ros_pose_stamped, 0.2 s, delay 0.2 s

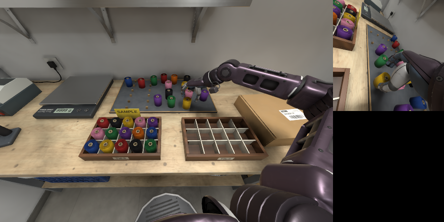R 501 -244 112, 7 10 -99, 78 62 11, 54, tips 12 6 104, 20 73 105, 5 72 105, -8 33 55, -18 33 50. Base. Camera 127 -25 462, 66 -18 -73, -27 -96 0
pose: {position: {x: 0.5009, y: -0.2441, z: 0.1119}, orientation: {x: 0.432, y: 0.900, z: 0.058, w: 0.011}}
gripper: {position: 0.0542}
thumb: {thumb_x: 0.0123, thumb_y: 0.0057, thumb_z: 0.1040}
index: {index_x: 0.0199, index_y: 0.0725, index_z: 0.1054}
middle: {middle_x: 0.0049, middle_y: 0.0725, middle_z: 0.1049}
ring: {ring_x: -0.0082, ring_y: 0.0335, ring_z: 0.0553}
little: {little_x: -0.0182, little_y: 0.0328, little_z: 0.0495}
base: {forward: 0.0000, left: 0.0000, turn_left: 0.000}

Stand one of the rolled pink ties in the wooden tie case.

pose: {position: {x: 0.5951, y: -0.2259, z: 0.1109}, orientation: {x: 0.564, y: 0.824, z: 0.050, w: 0.023}}
gripper: {position: 0.0538}
thumb: {thumb_x: 0.0124, thumb_y: 0.0058, thumb_z: 0.1040}
index: {index_x: 0.0201, index_y: 0.0726, index_z: 0.1049}
middle: {middle_x: 0.0049, middle_y: 0.0718, middle_z: 0.1047}
ring: {ring_x: -0.0083, ring_y: 0.0334, ring_z: 0.0553}
little: {little_x: -0.0182, little_y: 0.0329, little_z: 0.0494}
base: {forward: -0.0001, left: -0.0001, turn_left: 0.000}
